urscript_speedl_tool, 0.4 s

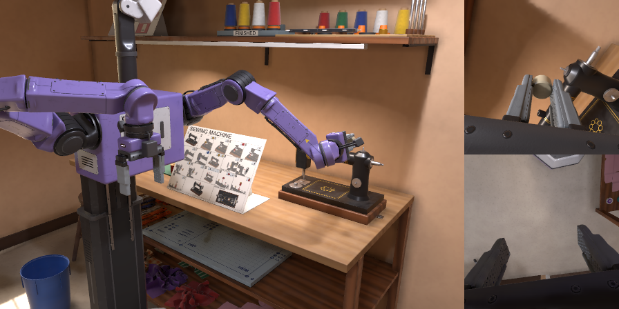R -220 347 900, 0 100 0, 63 0 78, 94. L 406 337 1285, 63 0 78, 20 97 -16, 27. Base. Camera 1445, 0 29 96, 100 -1 0

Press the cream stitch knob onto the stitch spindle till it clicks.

speedl(in_tool([0.000, 0.000, 0.000, 0.00, 0.00, 0.00]), a=5) # right
rq_move(0) # right
speedl(in_tool([-0.060, 0.223, 0.053, 0.00, 0.00, 0.00]), a=5) # left
rq_move(255) # left
set_base([0.000, 0.000, 0.000])
